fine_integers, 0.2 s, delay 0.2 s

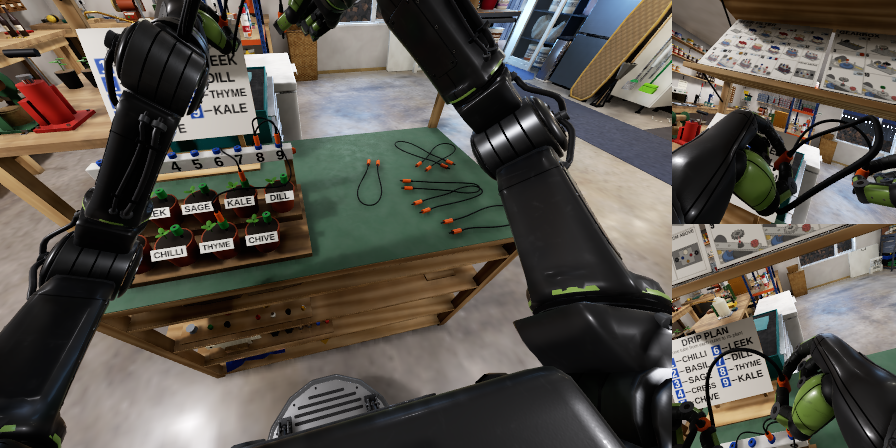R 648 -29 428, 38 73 -57, 91 -39 11, 2, tips 18 34 106, 20 56 108, 7 45 63, -10 43 56, -22 42 51. L 622 61 431, 82 -47 -32, -57 -61 -56, 1, tips 18 -35 106, 19 -57 108, 7 -45 63, -10 -43 56, -22 -41 51. Base. Camera 101 -17 493, 65 -14 -74, -21 -98 0
64784,-2933,42774,-20162,-14105,-11445,186,1757,3362,10647,1973,5623,10849,677,4472,6295,-999,4337,5563,-2174,4156,5080,62238,6068,43092,-21007,13621,-17890,134,1763,-3483,10619,1927,-5718,10803,681,-4514,6256,-977,-4338,5558,-2188,-4146,5092,0,0,0

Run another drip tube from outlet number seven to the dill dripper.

67758,-395,44783,-20834,-13720,-11325,0,1793,3935,10327,2047,4777,10383,678,4480,6296,-1012,4366,5538,-2105,4068,5163,64012,10901,34606,-24566,12038,-17805,0,1762,-3883,10419,1927,-5318,10603,681,-4414,6456,-977,-4238,5658,-2144,-4119,5119,-3,1,0
